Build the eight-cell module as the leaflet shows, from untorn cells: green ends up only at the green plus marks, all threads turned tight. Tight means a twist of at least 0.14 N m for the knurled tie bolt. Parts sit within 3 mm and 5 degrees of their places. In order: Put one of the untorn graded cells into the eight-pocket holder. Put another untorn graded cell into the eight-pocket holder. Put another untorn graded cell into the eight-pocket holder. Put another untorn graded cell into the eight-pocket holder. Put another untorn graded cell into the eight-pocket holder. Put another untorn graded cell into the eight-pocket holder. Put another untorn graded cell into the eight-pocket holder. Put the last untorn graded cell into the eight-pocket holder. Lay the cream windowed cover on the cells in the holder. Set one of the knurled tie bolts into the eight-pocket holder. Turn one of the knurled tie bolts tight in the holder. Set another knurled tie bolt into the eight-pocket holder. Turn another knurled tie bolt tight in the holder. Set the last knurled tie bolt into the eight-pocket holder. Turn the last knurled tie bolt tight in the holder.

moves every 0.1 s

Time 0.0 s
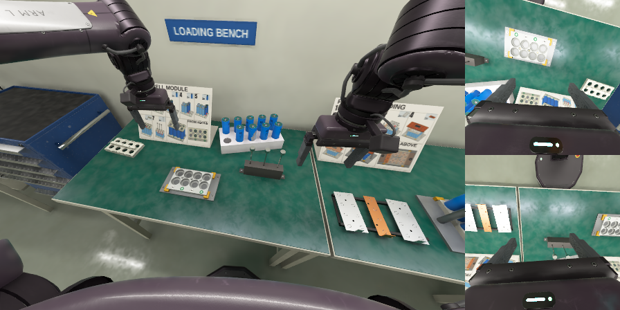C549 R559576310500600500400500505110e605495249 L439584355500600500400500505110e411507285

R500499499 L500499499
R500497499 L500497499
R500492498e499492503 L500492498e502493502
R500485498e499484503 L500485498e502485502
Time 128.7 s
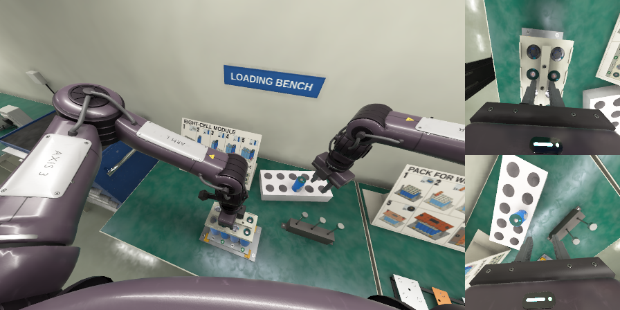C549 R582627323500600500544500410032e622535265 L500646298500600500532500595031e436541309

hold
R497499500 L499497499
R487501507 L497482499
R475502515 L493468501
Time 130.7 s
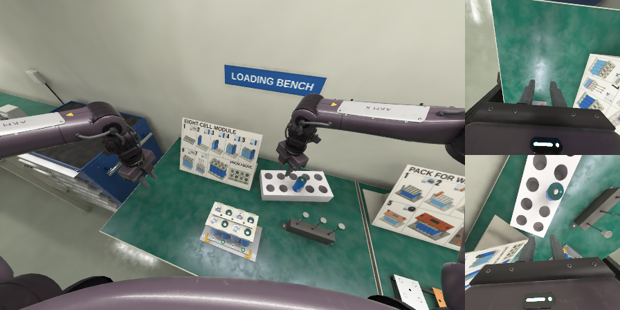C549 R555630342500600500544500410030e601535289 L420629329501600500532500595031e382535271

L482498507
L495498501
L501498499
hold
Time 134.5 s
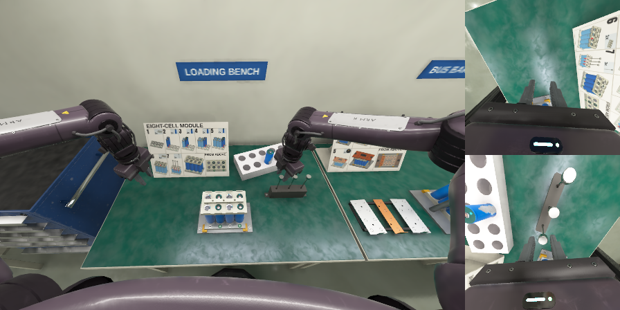C549 R555642343500600500544500410030e600541292 L418629331500600500532500595031e381535270

R501504498
hold
hold
R501499499500500500469
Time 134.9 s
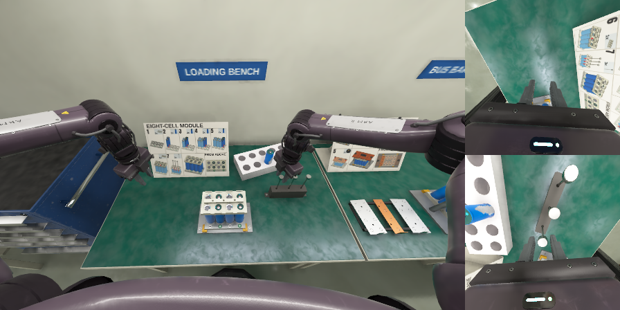C549 R555643342500600500544500410030e600542292 L418629331500600500532500595031e381535271

hold
hold
hold
hold
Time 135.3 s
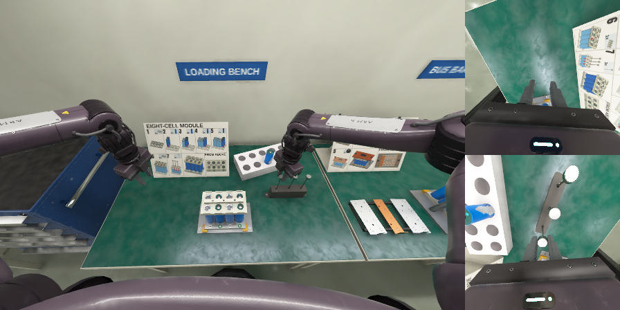C549 R555643343500600500544500410019e599541292 L418629331500600500532500595031e382535270

hold
R501497498
R501489498
R501479499
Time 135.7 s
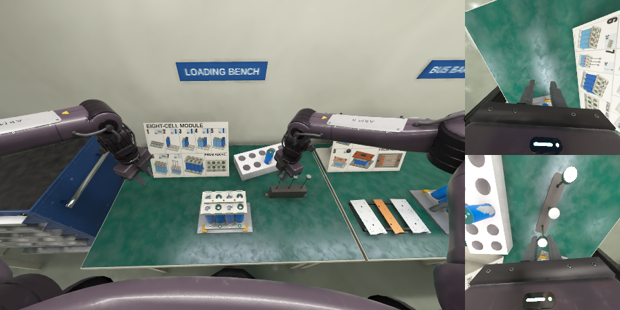C549 R555641342500600500544500410019e600541291 L418629331500600500532500595031e381535270

R500471499
R500467498500498500500e499483497
R501466498500489500500e499481496
R501465499500477500500e498481496
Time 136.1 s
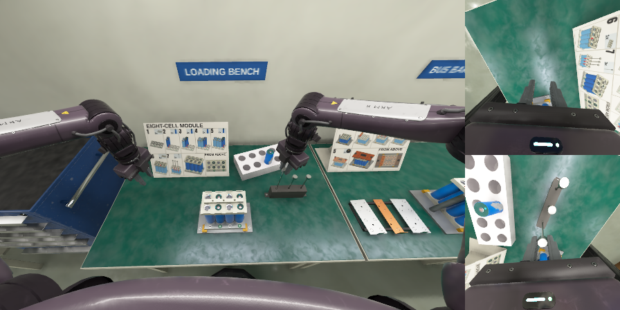C549 R555628342500600500550500414019e601533289 L418629331500600500532500595031e381535270

R500465499500465500500e495478496
R498466498500456500500e493477496
R493468495500453500500e492479497
R487471492500452500500e489479498
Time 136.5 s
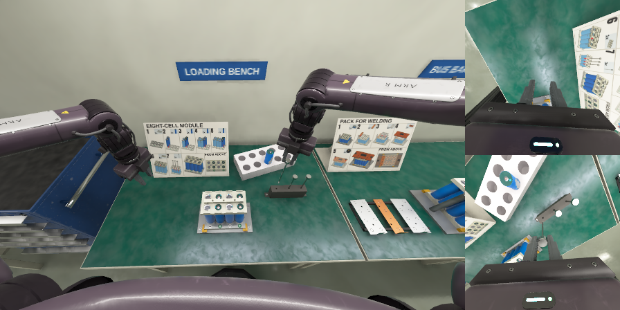C549 R554613342500600500591500459019e600523286 L418629331500600500532500595031e381535270

R479477490500451500500e486481500
R474484488500451500500e484484502
R471489487500452500500e483486503
R470492486500452500500e482487504
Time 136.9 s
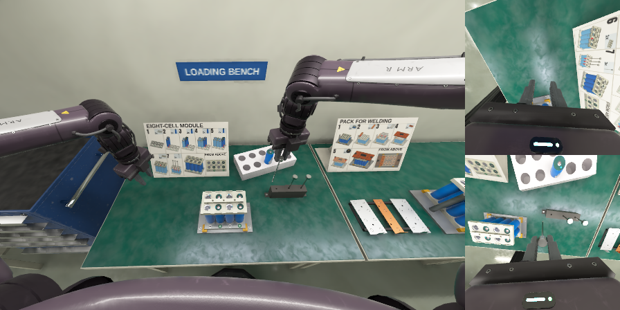C549 R544606338500600500597500523019e594515286 L418629331500600500532500595031e382535271

R470493485500452500500e481488504
R471492485500452501500e480488503
R471493485500452501500e479488502
R471492486500452500500
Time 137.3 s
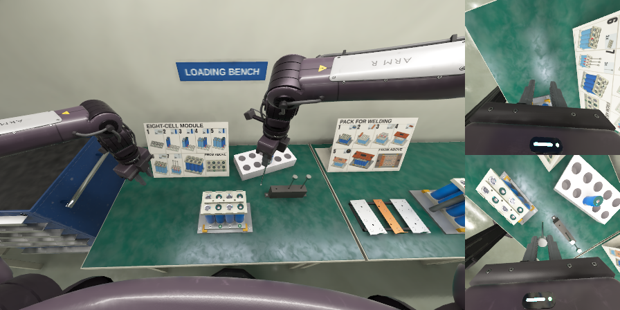C549 R531603332500600500556500583019e586510286 L418629331500600500532500595031e382535271

R470493486500452500500
R470493486500452501500
R471493486500452500500
R471492486500452500500
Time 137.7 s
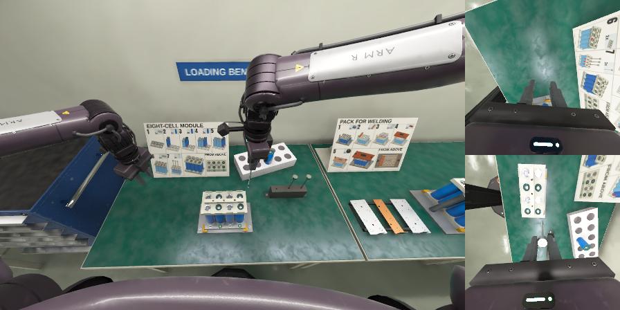C549 R516600326500600500477500597019e576504286 L418629331500600500532500595031e382535271

R471492486500452500500e472487495
R471492485499454500500e472487494
R471493485499461500500e473490495
R472494486500471501500
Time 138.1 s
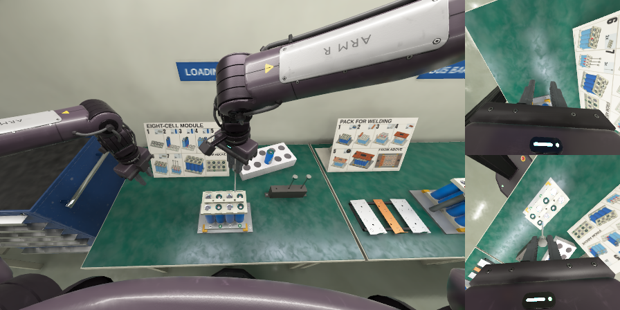C549 R502596320501600500421501561019e565498284 L418629331500600500532500595031e382535271

R478500489500485501500
R484506492
R493511495500499500500
R499513498
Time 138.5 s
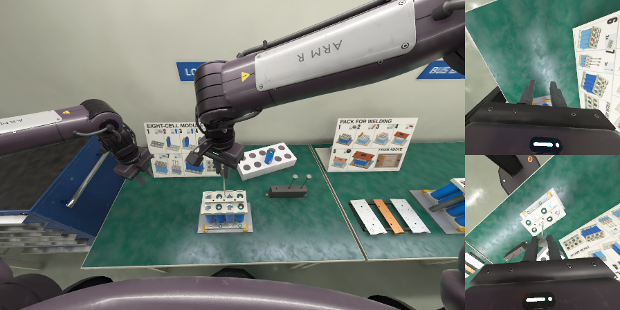C549 R494599317500600500413500549019e559499285 L418629331500600500532500595031e382535271

R501508499
hold
R501499498
hold
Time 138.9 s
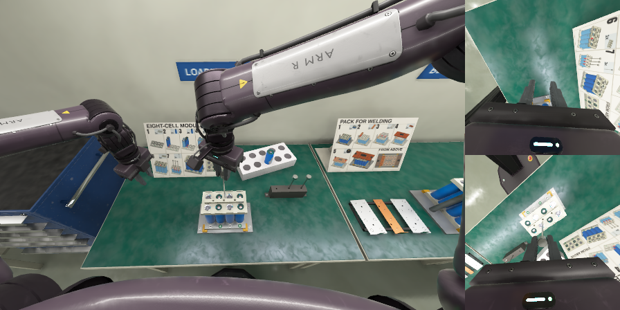C549 R494601317500600500413500549019e558500285 L418629331500600500532500595031e382535271

hold
hold
hold
R500501497
R498502495
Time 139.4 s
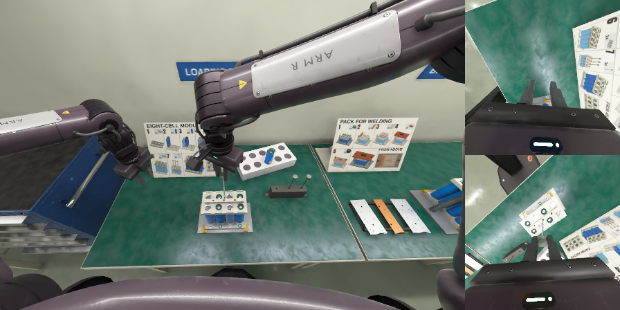C549 R494601316500600500413500549019e558500286 L418629331500600500532500595031e382535271

R498503495
R500504497
R501505498
R502504499
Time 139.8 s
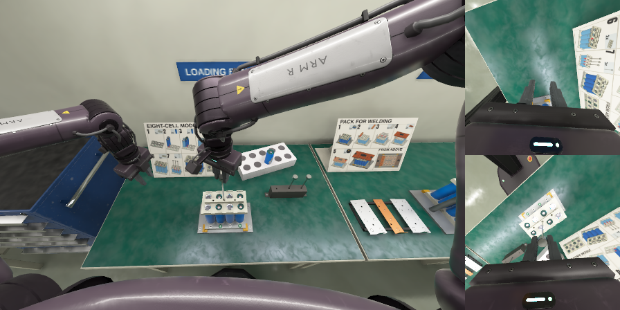C549 R493603316500600500413500549019e558501287 L418629331500600500532500595031e382535271

R502505499
R501505499
R501503498
hold
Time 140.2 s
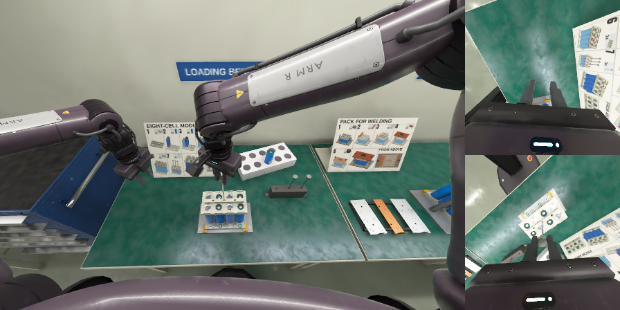C549 R493605316500600500413500549019e557502287 L418629331500600500532500595031e382535271

hold
hold
R501514499
R501531499
R500542499
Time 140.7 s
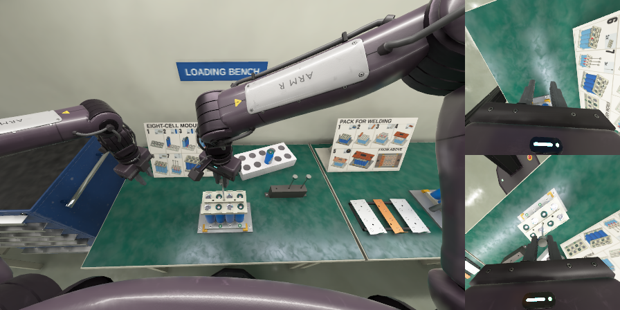C549 R493612316500600500413501549019e556506290 L418629331500600500532500595031e382535271

R501546500501500501500
R501547499
R501542498
R501531498
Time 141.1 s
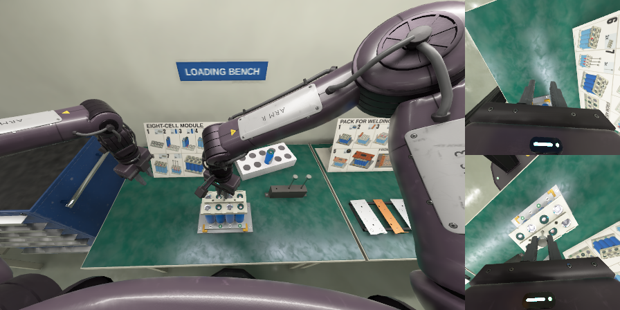C549 R493633316500600500413500549019e551517296 L418629331500600500532500595031e382535271

R501520499
R501514499
R501511499500504500500
R500507499500523500500
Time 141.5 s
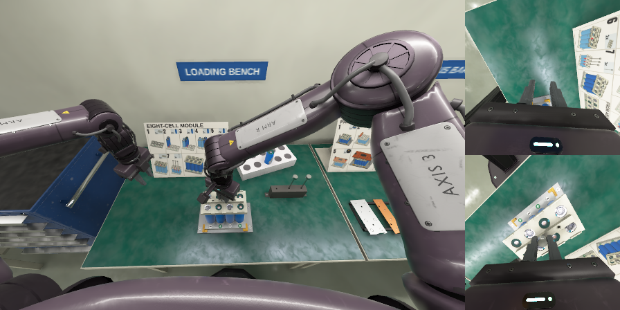C549 R493640316500600500414500551019e549522299 L418629331500600500532500595031e382535271

R499502500500543501500
R500501500500553501500
R500501500500555500500
R500501500500555501500
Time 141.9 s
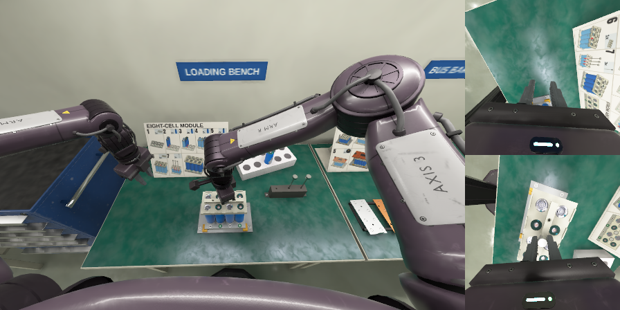C549 R493641316500600500470500595019e554529302 L418629331500600500532500595031e382535271

R500501500500554501500
R500501500500554500500e506516504
R500501500500555500500
R500501500500555501500
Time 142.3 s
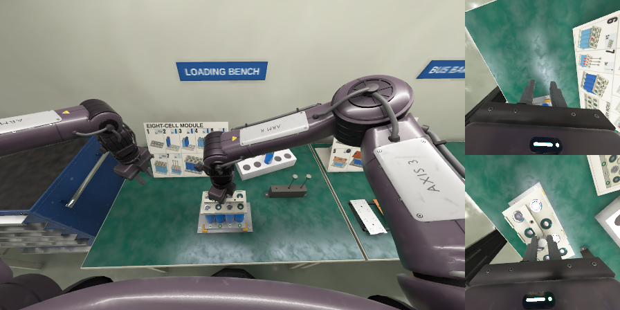C549 R493640316500600500549500587019e557536304 L418629331500600500532500595031e382535271

R500501499500555501500
R500501499500554500500
R500501499500554501500
R500500499500555501500e500505500
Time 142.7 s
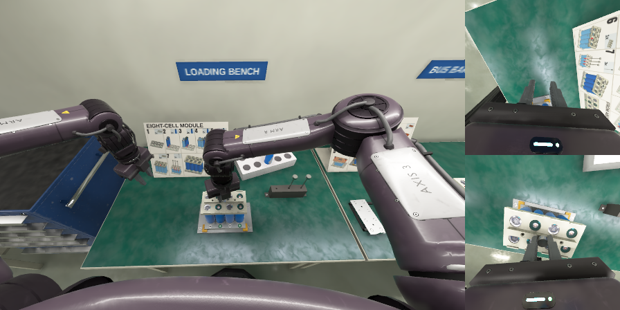C549 R493640316500600500597500523019e561544305 L418629331500600500532500595031e382535271

R500500499500555500500e497498500
R500500499500554501500e499499500
R500500499500554501500e499501500
R500500499500555501500e499502500
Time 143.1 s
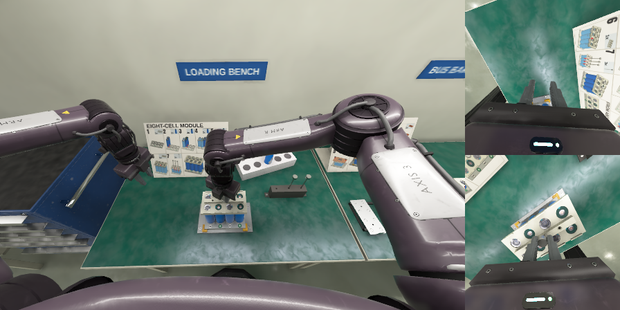C549 R493641316500600500583500444019e560543305 L418629331500600500532500595031e382535271

R500500499500555501500e499503500
R500500499500555501500e498502500
R499500499500554501500e498500500
R499500499500554501500e498500500
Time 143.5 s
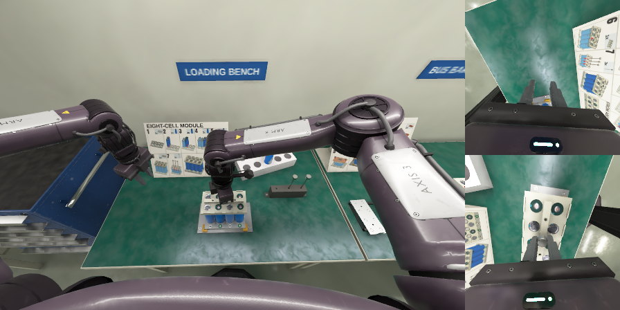C549 R494641316500600500515500401019e561543305 L418629331500600500532500595031e382535271

R499500499500555501500e499501500
R499500499500555501500e498502500
R499500499500554501500e498501500
R499500499500554501500e499502500
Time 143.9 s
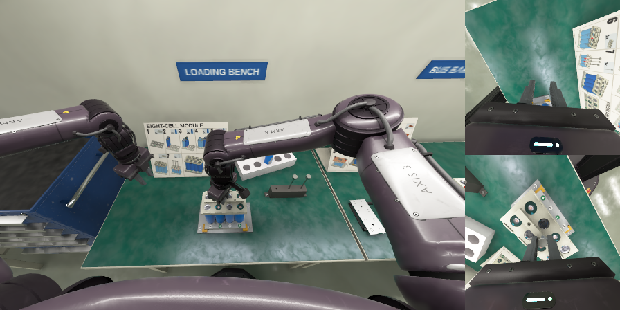C549 R494641316500600500438500422019e561543305 L418629331500600500532500595031e382535271

R499500499500551501500
R499500499500532501500
R499500500500512501500
hold
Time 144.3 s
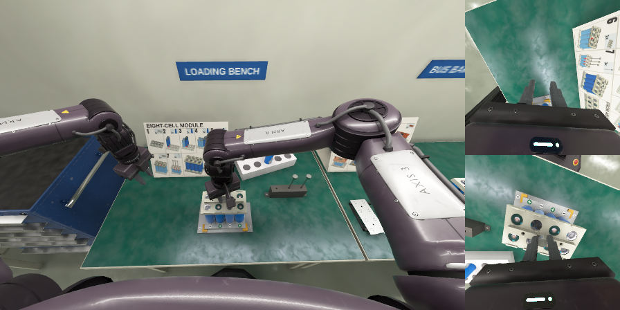C549 R493640316500600500408500460019e561545305 L418629331500600500532500595031e382535271

hold
R499500500500500501511
hold
hold
hold
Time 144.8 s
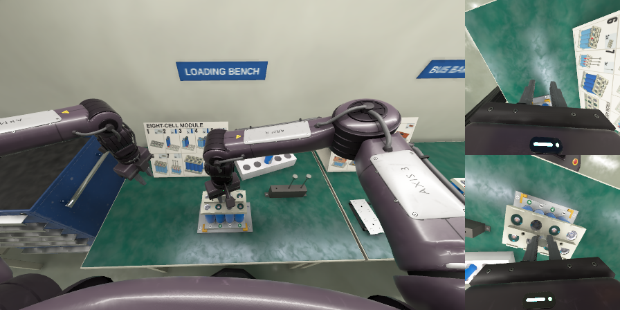C549 R493640316500600500408500460021e561545305 L418629331500600500532500595031e382535271

hold
hold
R502499498500496500500
R502499498500477500500
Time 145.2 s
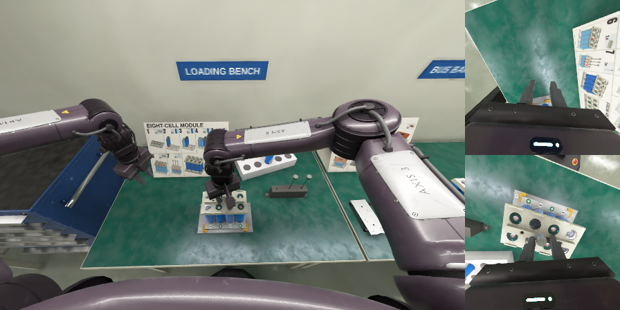C549 R493641316500600500409500458030e562545304 L418629331500600500532500595031e382535271

R501499498501457500500e492486499
R501499499501448500500
R501499499500446500500
R501500499500446500500e493486498
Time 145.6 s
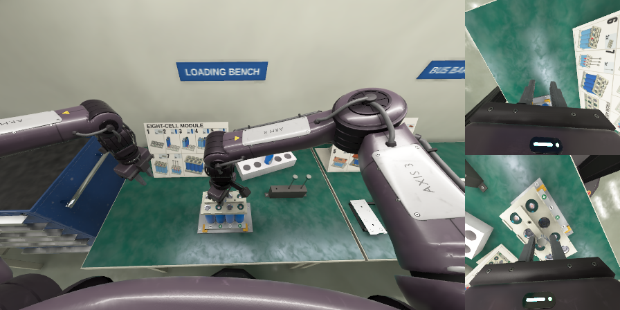C549 R493641316500600500460500408030e559539304 L418629331500600500532500595031e382535271

R501499499500446500500
R502499499500446500500e489482496
R501499498500446500500
R501499499501446500500
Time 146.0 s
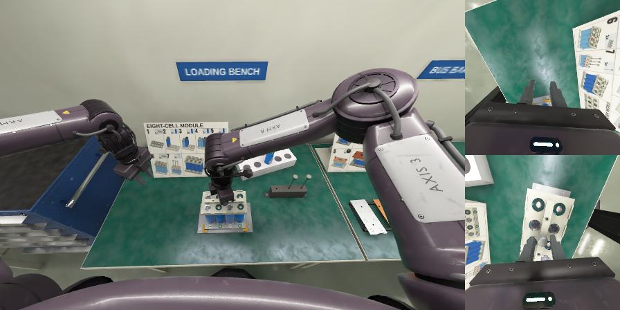C549 R493641316500600500540500409030e555532302 L418629331500600500532500595031e382535271

R501499499501446500500
R502499499500447500500e488484494
R501500499500446500500
R501500499500446501500
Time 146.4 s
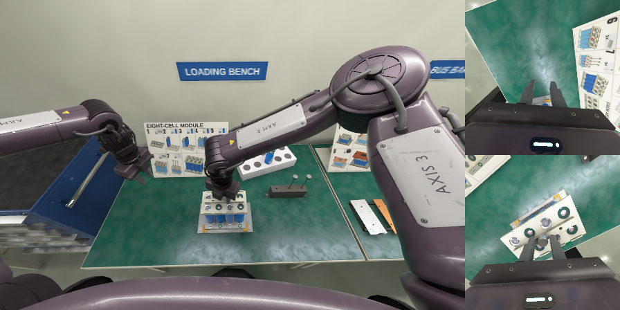C549 R493641316500600500595500468030e551524300 L418629331500600500532500595031e382535271

R501499499500447500500e493493497
R501499499500447500500e498500500
R501499499500446500500e500503501
R501499499500446500500e500502501
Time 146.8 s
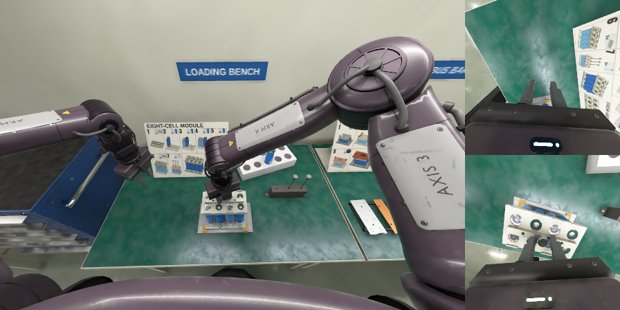C549 R493641316500600500588500547030e550523299 L418629331500600500532500595031e382535271

R501499499500446501500e499501500
R501500499500446501500e499500500
R501500499501446500500e498500500
R501499499501446500500e498501500
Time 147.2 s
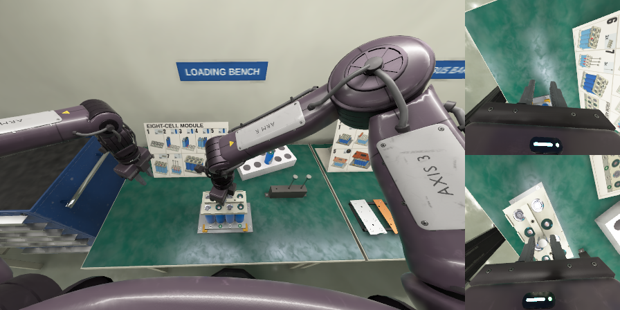C549 R493641316500600500525500597030e549523299 L418629331500600500532500595031e382535271

R501499498500446500500e500503501
R501499498500446500500e500503501
R502500499500446500500e499502501
R502500499500446500500e498501500
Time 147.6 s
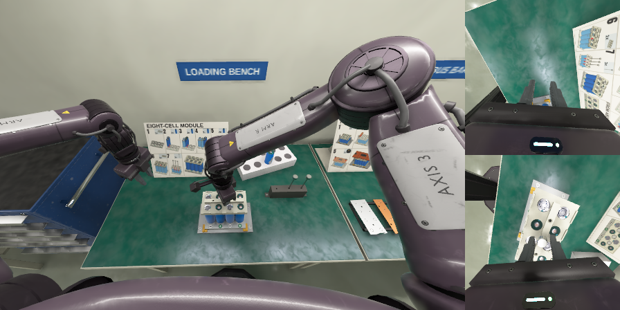C549 R493641316500600500446500584030e550523299 L418629331500600500532500595031e382535271

R501499499500450500500
R501499499500469500500
hold
hold
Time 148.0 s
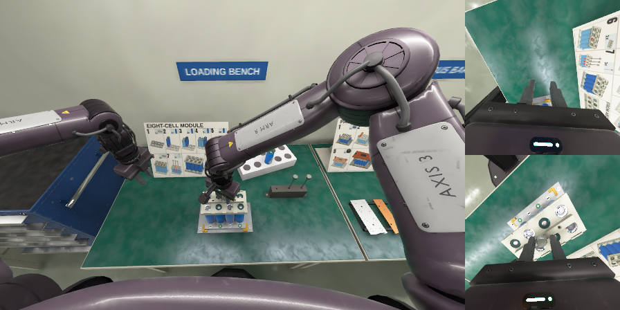C549 R493641316500600500413500549030e548521298 L418629331500600500532500595031e382535271

hold
R501499499500500500470
hold
hold
hold
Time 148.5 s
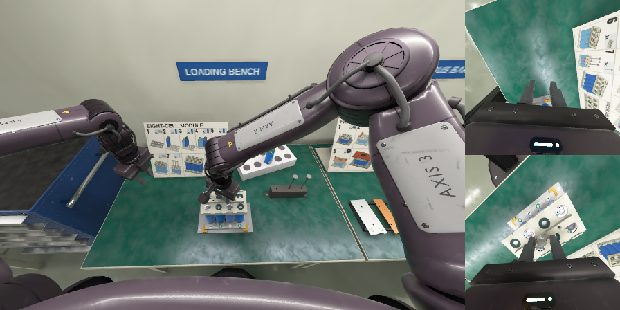C549 R493641316500600500413500549027e548521298 L418629331500600500532500595031e382535271

hold
hold
R500500499500504501500
R500500499500523501500
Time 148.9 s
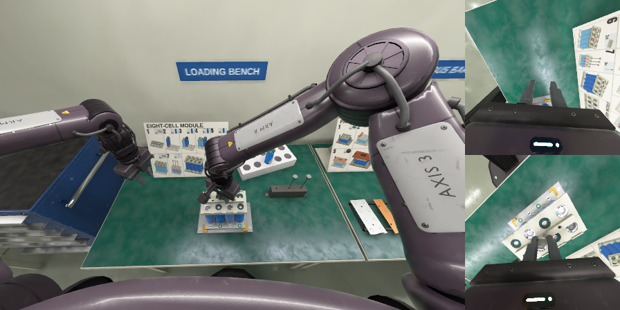C549 R493641316500600500414500551019e548521298 L418629331500600500532500595031e382535271

R500499499501543500500
R500499499500552500500
R500499499500554501500
R500499499500555501500
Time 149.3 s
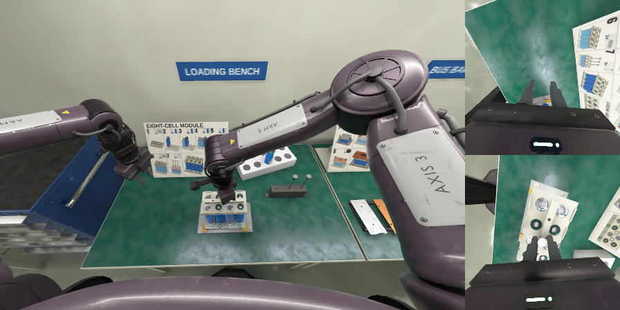C549 R493641316500600500469500595019e553527301 L418629331500600500532500595031e382535271

R500499499500555500500
R500499499500554500500
R500499499500554501500
R500499499501554500500
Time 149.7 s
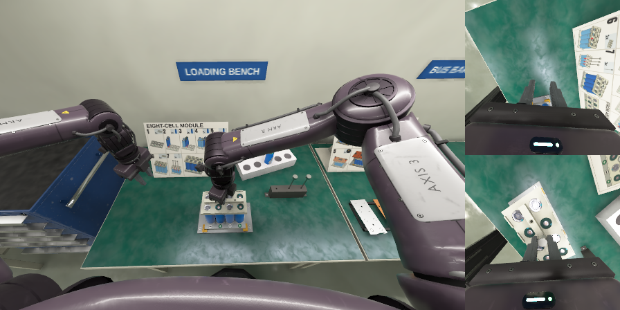C549 R493641316500600500550500587019e558535303 L418629331500600500532500595031e382535271

R500499499500554500500
R500499499500554501500e504514502
R500499499500554500500
R500499499500554500500e501509501
